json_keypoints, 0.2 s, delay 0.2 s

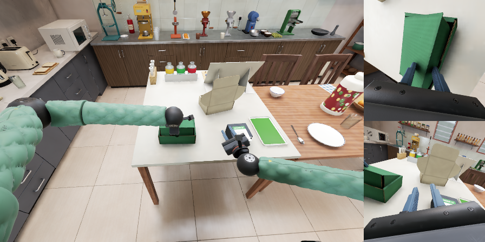R 629 -254 173, 98 13 -15, 18 -87 46, 30. L 704 13 123, 48 -1 -88, -88 2 -48, 41. Base. Head -2 45. Camera 143 -6 744, 70 -3 -71, -4 -100 0
{"right": {"points": [511.5, -269.7, 190.3, 624.6, -232.2, 161.3, 633.8, -275.8, 184.4]}, "left": {"points": [647.0, 13.5, 228.5, 677.5, 13.2, 108.5, 731.1, 12.1, 137.6]}, "base": [0.0, 0.0, 0.000], "head": [-0.037, 0.782]}

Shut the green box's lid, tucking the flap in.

{"right": {"points": [479.6, -360.4, 193.1, 586.2, -314.8, 153.2, 600.5, -340.4, 194.0]}, "left": {"points": [660.0, 13.0, 229.3, 655.2, 13.6, 103.1, 730.4, 11.9, 124.5]}, "head": [-0.040, 0.781]}
